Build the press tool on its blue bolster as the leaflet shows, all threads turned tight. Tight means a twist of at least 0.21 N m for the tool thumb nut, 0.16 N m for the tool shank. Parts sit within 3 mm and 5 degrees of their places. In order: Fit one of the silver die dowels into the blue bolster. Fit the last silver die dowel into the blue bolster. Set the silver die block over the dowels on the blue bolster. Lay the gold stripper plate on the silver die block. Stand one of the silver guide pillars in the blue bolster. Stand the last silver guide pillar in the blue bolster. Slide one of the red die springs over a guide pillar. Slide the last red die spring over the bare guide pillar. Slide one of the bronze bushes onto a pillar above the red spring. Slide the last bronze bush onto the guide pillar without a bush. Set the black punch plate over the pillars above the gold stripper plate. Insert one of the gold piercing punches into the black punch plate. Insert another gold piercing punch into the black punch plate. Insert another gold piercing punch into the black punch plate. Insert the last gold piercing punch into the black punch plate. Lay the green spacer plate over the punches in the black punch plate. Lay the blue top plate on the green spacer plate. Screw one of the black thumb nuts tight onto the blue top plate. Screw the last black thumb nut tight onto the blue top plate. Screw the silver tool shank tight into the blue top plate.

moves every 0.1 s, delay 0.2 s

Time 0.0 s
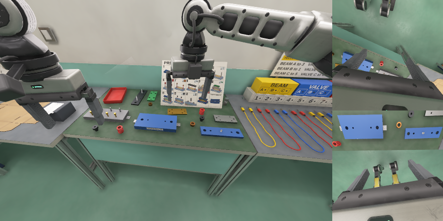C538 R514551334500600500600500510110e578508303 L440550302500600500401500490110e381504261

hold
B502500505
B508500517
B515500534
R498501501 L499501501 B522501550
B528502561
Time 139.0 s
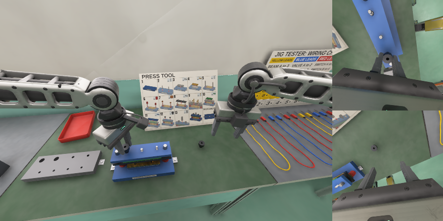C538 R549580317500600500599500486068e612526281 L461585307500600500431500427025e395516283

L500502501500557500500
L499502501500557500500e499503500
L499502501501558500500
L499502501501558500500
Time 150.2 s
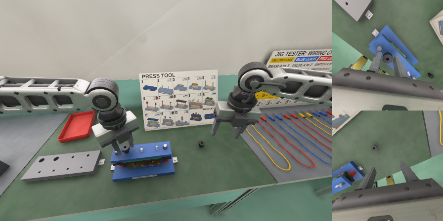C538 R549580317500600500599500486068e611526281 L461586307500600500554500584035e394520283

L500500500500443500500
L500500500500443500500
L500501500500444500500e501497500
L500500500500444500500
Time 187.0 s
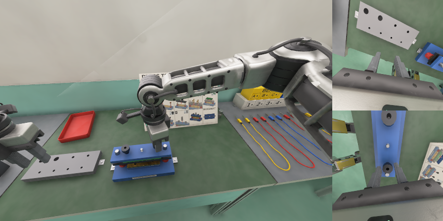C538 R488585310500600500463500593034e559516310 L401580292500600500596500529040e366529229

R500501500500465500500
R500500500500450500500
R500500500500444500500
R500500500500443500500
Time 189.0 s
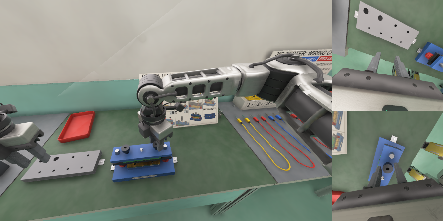C538 R488585310500600500578500438034e559524311 L401580292500600500596500529040e366529229

R500500500500444500500
R500500500500444500500e500500500
R500500500500443500500
R500500500500443500500
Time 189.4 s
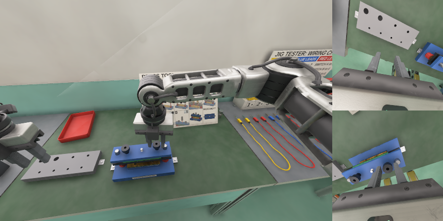C538 R488585310500600500597500526034e560525311 L401580292500600500596500529040e366529229

R500500500500443500500
R500500500500456499500
R500500500500478499500
R500500500500494500500
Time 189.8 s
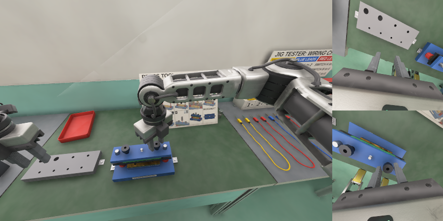C538 R488585310500600500556500583034e560526311 L401580292500600500596500529040e366529229

hold
hold
hold
hold
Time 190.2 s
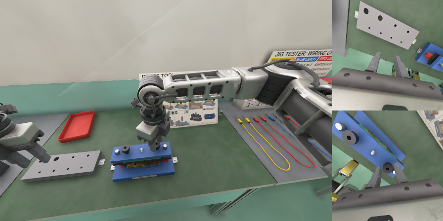C538 R488585310500600500546500589034e560526311 L401580292500600500596500529040e366529229

R500501500
hold
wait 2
R500500500500500500483
hold
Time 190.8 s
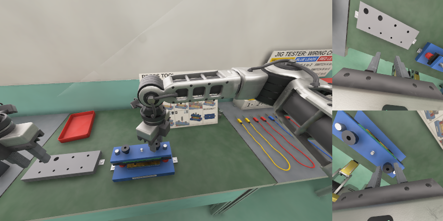C538 R488586310500600500546500589034e560526311 L401580292500600500596500529040e366529229

hold
hold
R500500500500512500500
R500500500500534500500
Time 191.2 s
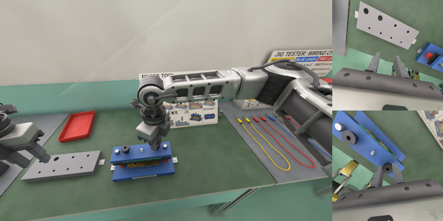C538 R488586310500600500548500588025e560526311 L401580292500600500596500529040e366529229

R500500500500551500500e498497500
R500500500500556500500
R500500500500557500500
R500500500500557500500
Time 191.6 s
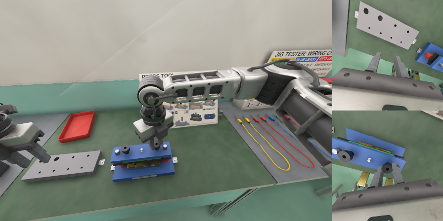C538 R488586310500600500594500534025e560526311 L401581292500600500596500529040e366529229

R500500500500557500500e500494499
R500500500500557500500 Le500502501
R500500500500557500500
R500500500500556500500
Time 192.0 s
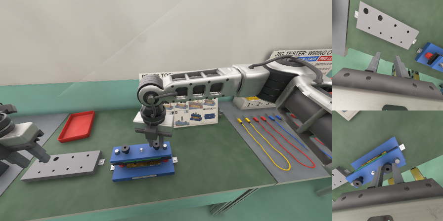C538 R488585310500600500588500453025e560523311 L401580292500600500596500529040e366529229

R500500500500557500500
R500500500500557500500
R500500500500557500500
R500500500500557500500
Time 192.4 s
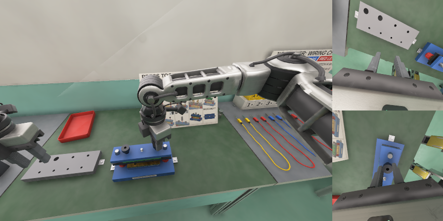C538 R488586310500600500524500403025e559522311 L401580292500600500596500529040e366529229

R500500500500557500500
R500500500500557500500
R500500500500556500500
R500500500500556500500
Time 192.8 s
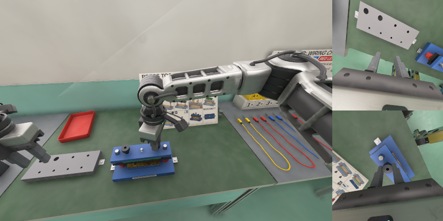C538 R488586310500600500444500417025e559522311 L401580292500600500596500529040e366529229

R500500500500557500500
R500500500500557500500
R500499500500557500500
R500499500500557500500
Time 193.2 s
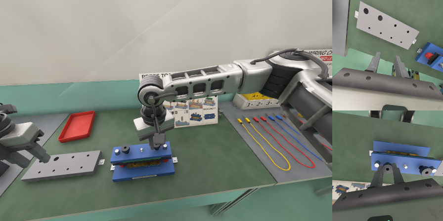C538 R488586310500600500401500485025e559521310 L401580292500600500596500529040e366529229

R500499500500557500500e498492499
R500499500500557500500
R500499500500557500500
R500499500500557500500
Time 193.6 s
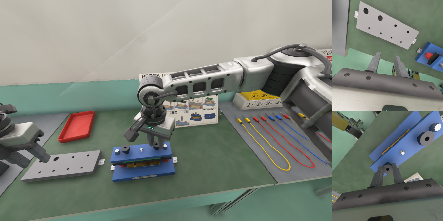C538 R488586310500600500423500564025e559518310 L401580292500600500596500529040e366529229

R500499500500544500500
R500499500500522500500
hold
hold
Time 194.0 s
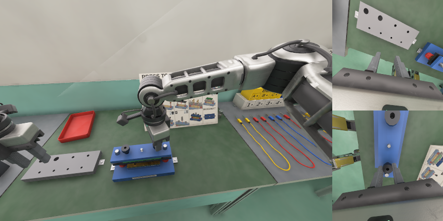C538 R488586310500600500463500593025e559517310 L401580292500600500596500529040e366529229

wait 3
R500498500
hold
hold
R500498500500500500510
R500498500500500500509
hold
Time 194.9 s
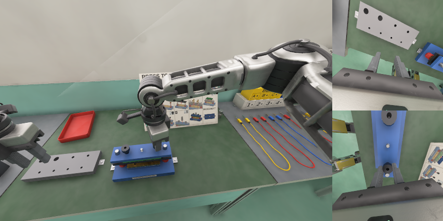C538 R488586310500600500463500593030e559517310 L401580292500600500596500529040e366529229

hold
R500501500500488500500
R500500500500465500500
R500500499500449499500
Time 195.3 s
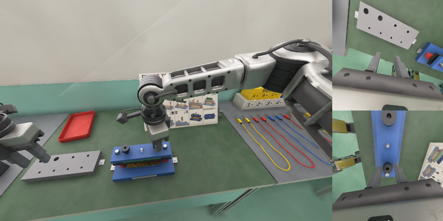C538 R488586310500600500451500587034e559517310 L401580292500600500596500529040e366529229

R500500500500444499500
R500501500500444500500
R500500500500444500500
R500500499500443500500
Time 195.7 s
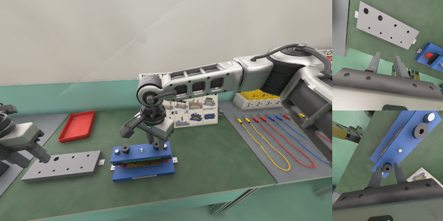C538 R488585310500600500406500534034e559519310 L401580292500600500596500529040e366529229

R500500500500443500500e501501500
R500500500500443500500
R500500500500443500500
R500500500500443500500
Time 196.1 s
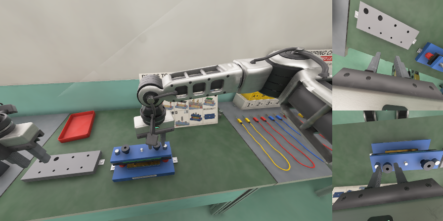C538 R488585310500600500412500453034e559520310 L401580292500600500596500529040e366529229

R500500500500443500500
R500500500500443500500
R500500500500444500500
R500500500500444500500
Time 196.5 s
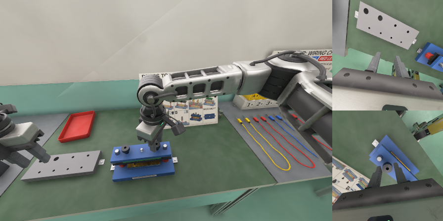C538 R488585310500600500476500403034e559522311 L401580292500600500596500529040e366529229

R500500500500443500500
R500500500500443500500e500500500
R500500500500443500500
R500500500500443499500
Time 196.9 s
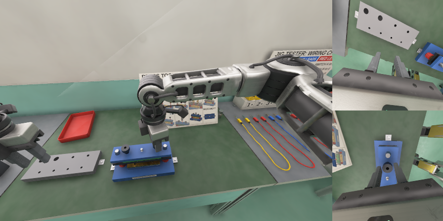C538 R488585310500600500564500423034e560524311 L401580292500600500596500529040e366529229

R500501500500444499500
R500500500500444500500
R500500500500443500500
R500500500500443500500
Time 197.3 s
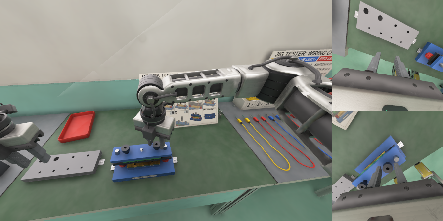C538 R488586310500600500599500485034e560525311 L401580292500600500596500529040e366529229

R500500500500443500500
R500500500500443500500
R500500500500444499500e499498500
R500500500500456499500
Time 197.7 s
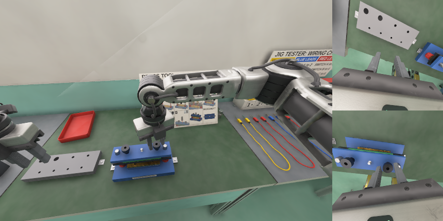C538 R488585310500600500570500571034e560526311 L401580292500600500596500529040e366529229

R500500500500478500500
hold
hold
R500500500500500500500
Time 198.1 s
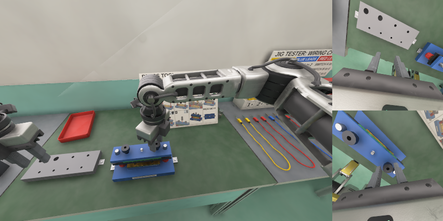C538 R488585310500600500546500589034e560525311 L401580292500600500596500529040e366529229

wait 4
R500501500
hold
hold
hold
R500500500500500500483
hold
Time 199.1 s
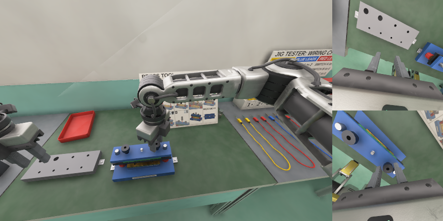C538 R488586310500600500546500589034e560526311 L401580292500600500596500529040e366529229

hold
hold
R500500500500512500500
R500500500500535500500
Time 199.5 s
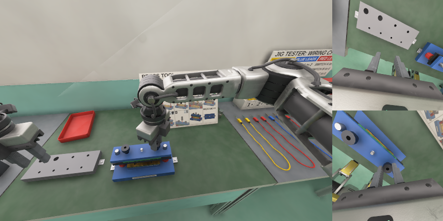C538 R488586310500600500546500589025e560526311 L401580292500600500596500529040e366529229

R500500500500551500500
R500500500500556500500
R500500500500556500500
R500500500500557500500
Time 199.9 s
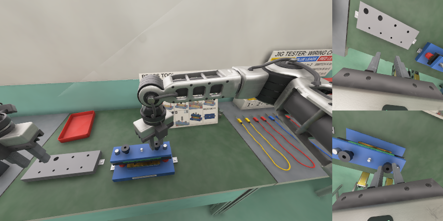C538 R488586310500600500590500543025e560525311 L401580292500600500596500529040e366529229

R500500500500557500500e500496500
R500500500500557500500
R500500500500557500500
R500500500500557500500
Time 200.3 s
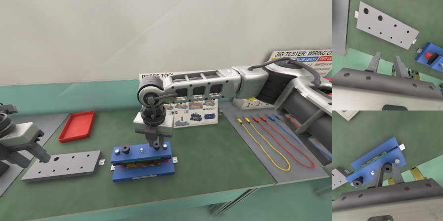C538 R488587310500600500593500462025e560525311 L401581292500600500596500529040e366529229

R500500500500556500500
R500499500500556500500e500493499
R500499500500557500500
R500499500500557500500
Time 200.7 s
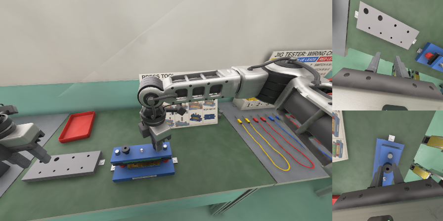C538 R488586310500600500535500406025e559523311 L401580292500600500596500529040e366529229

R500499500500557500500
R500499500500557500500
R500499500500557500500
R500499500500557500500
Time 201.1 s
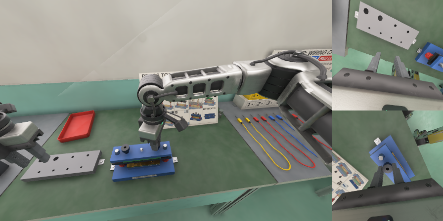C538 R488585310500600500453500411025e559522311 L401580292500600500596500529040e366529229

R500499500500557500500
R500499500500556500500
R500499500500556500500
R500499500500557500500
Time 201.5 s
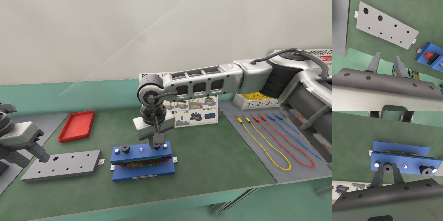C538 R488585310500600500403500475025e559521310 L401580292500600500596500529040e366529229

R500499500500557500500
R500499500500557500500
R500499500500557500500e498491499
R500499500500557500500
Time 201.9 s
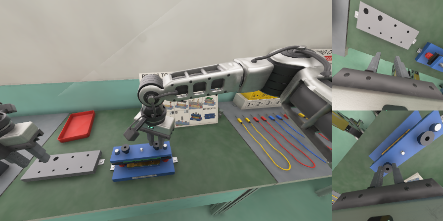C538 R488585310500600500416500555025e559519310 L401580292500600500596500529040e366529229

R500499500500544500500
R500499500500522500500
hold
hold
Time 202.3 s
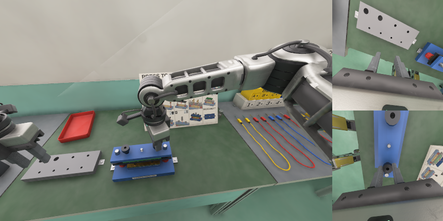C538 R488586310500600500463500593025e559517310 L401580292500600500596500529040e366529229

hold
hold
R500498500
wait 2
R500498500500500500510
R500498500500500500509
hold
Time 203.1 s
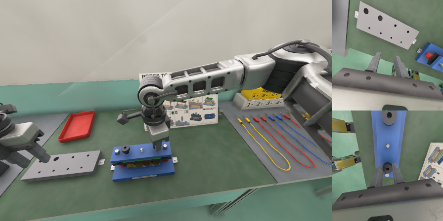C538 R488586310500600500463500593034e559517310 L401580292500600500596500529040e366529229

hold
R500500500500488500500
R500500499500466500500
R500500499500450499500
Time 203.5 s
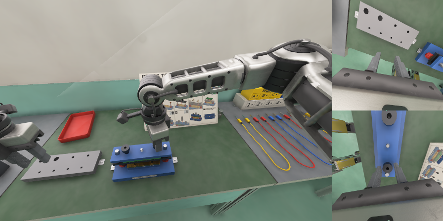C538 R488585310500600500457500590034e559517310 L401580292500600500596500529040e366529229

R500501500500445499500
R500500500500444500500
R500500500500444500500
R500500500500444500500
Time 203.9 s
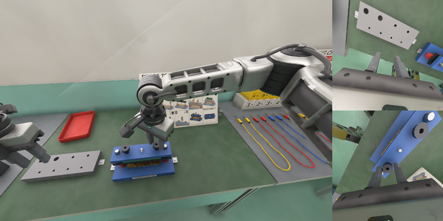C538 R488585310500600500406500535034e559519310 L401580292500600500596500529040e366529229

R500500500500445500500
R500500500500445500500
R500500500500444500500
R500500500500444500500e500500500
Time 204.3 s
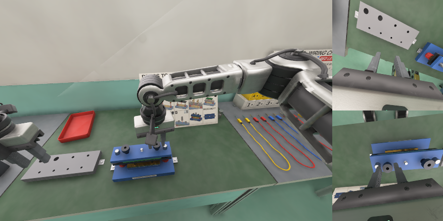C538 R488585310500600500410500456034e559522311 L401580292500600500596500529040e366529229

R500500500500444500500
R500500500500444500500
R500501500500444500500
R500500500500445500500
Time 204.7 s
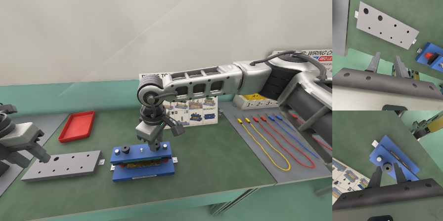C538 R488585310500600500472500404034e559522311 L401580292500600500596500529040e366529229

R500500500500445500500
R500500500500444500500
R500500500500444500500
R500500500500444500500
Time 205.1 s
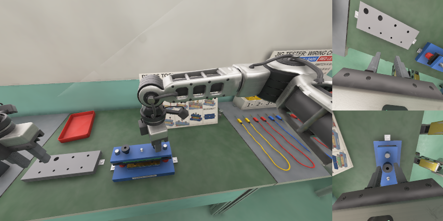C538 R488586310500600500559500419034e560524311 L401580292500600500596500529040e366529229

R500500500500444499500
R500500500500444499500e499498500
R499500500500444500500
R500500500500457500500
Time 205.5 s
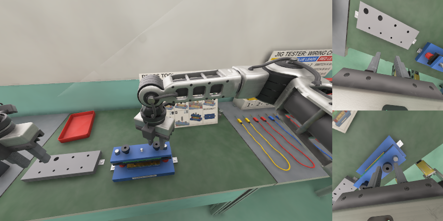C538 R488586310500600500598500479034e560525311 L401580292500600500596500529040e366529229

R500500500500479500500
R500500500500494500500
hold
hold
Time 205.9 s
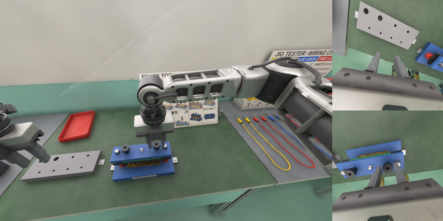C538 R488585310500600500598500518034e560525311 L401580292500600500596500529040e366529229

R500500500500501500483
hold
hold
hold
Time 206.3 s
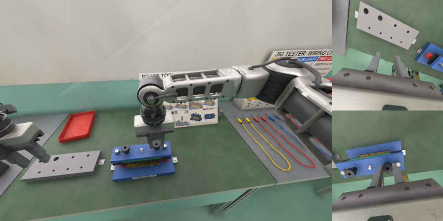C538 R488585310500600500598500518027e560525311 L401580292500600500596500529040e366529229

R500499500500512500500
R500499500500534500500
R500499500500549500500
R500499500500554500500
R500499500500555500500
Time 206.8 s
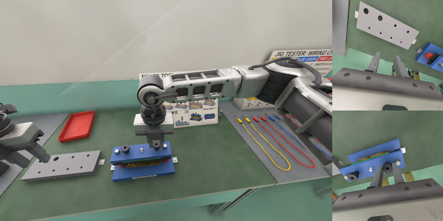C538 R488585310500600500599500486027e560525311 L401580292500600500596500529040e366529229

R500499500500556500500
R500499500500556500500e500496500
R500499500500555500500
R500499500500555500500
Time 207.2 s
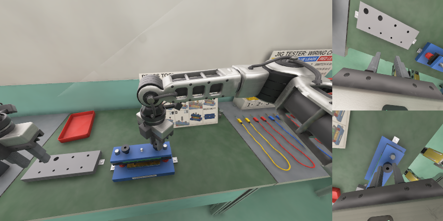C538 R488586310500600500549500413027e559524311 L401581292500600500596500529040e366529229

R500499500500556500500
R500499500500556500500e500493499
R500499500500555500500
R500499500501555500500
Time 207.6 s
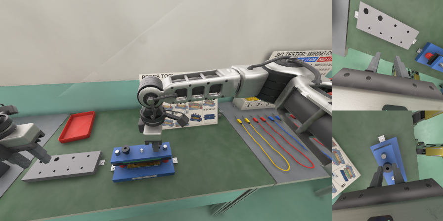C538 R488586310500600500480500402027e559523311 L401581292500600500596500529040e366529229

R500499500501556500500
R500499500500556500500
R500499499500555500500
R500499499500555500500
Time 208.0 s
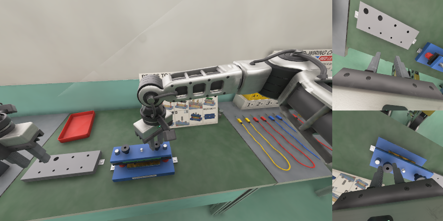C538 R488586310500600500410500456027e559521311 L401580292500600500596500529040e366529229

R500499499500555500500
R500499500500556500500
R500499500500556500500e499493499
R500499500500544500500
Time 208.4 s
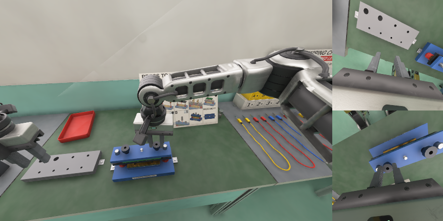C538 R488586310500600500406500535027e559520310 L401580292500600500596500529040e366529229

R500499500500523500500
hold
hold
R500499500500508500500
